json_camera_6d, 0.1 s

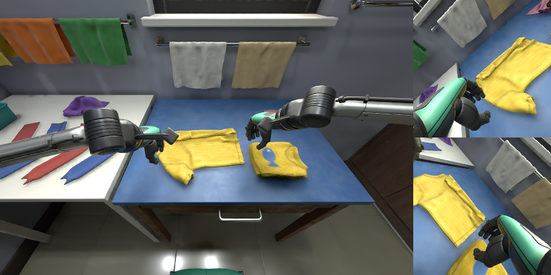R 162 14 491, 0 70 71, -39 -65 65, 29, tips 16 26 124, 21 70 125, 4 71 125, -12 71 121, -28 73 109. L -152 54 457, -1 71 71, -2 71 -71, 32, tips 15 -26 123, 21 -73 125, 4 -74 125, -13 -74 122, -27 -75 110. Base. Head 0 33. Camera 1217, 0 -70 -71
{"right": {"position": [0.162, 0.014, 0.491], "rotation": [-0.921, 0.277, -0.273, -0.389, -0.654, 0.649], "gripper": 0.029, "thumb": [0.016, 0.026, 0.124], "index": [0.021, 0.070, 0.125], "middle": [0.004, 0.071, 0.125], "ring": [-0.012, 0.071, 0.121], "little": [-0.028, 0.073, 0.109]}, "left": {"position": [-0.152, 0.054, 0.457], "rotation": [1.000, 0.020, -0.012, -0.022, 0.709, -0.705], "gripper": 0.032, "thumb": [0.015, -0.026, 0.123], "index": [0.021, -0.073, 0.125], "middle": [0.004, -0.074, 0.125], "ring": [-0.013, -0.074, 0.122], "little": [-0.027, -0.075, 0.110]}, "base": [0.000, 0.000, 0.000], "head": [-0.001, 0.577]}

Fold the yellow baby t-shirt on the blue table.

{"right": {"position": [0.153, 0.020, 0.497], "rotation": [-0.892, 0.316, -0.323, -0.452, -0.635, 0.626], "gripper": 0.020, "thumb": [0.016, 0.035, 0.122], "index": [0.021, 0.064, 0.124], "middle": [0.004, 0.067, 0.124], "ring": [-0.012, 0.070, 0.121], "little": [-0.027, 0.073, 0.109]}, "left": {"position": [-0.137, 0.064, 0.461], "rotation": [0.998, -0.036, 0.043, 0.056, 0.708, -0.704], "gripper": 0.036, "thumb": [0.015, -0.021, 0.125], "index": [0.021, -0.073, 0.125], "middle": [0.004, -0.072, 0.125], "ring": [-0.013, -0.073, 0.122], "little": [-0.027, -0.075, 0.109]}, "base": [0.000, 0.000, 0.000], "head": [-0.002, 0.577]}
